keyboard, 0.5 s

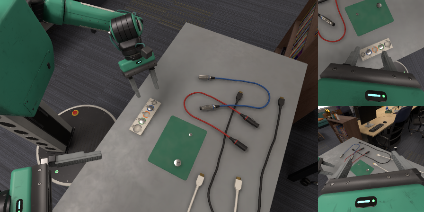R -108 356 32, 92 30 26, 29 -3 -96, 110. L -55 575 376, 26 83 -49, -88 0 -47, 60. Camera 703, -2 88 47, 100 2 0

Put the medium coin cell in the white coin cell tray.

esc
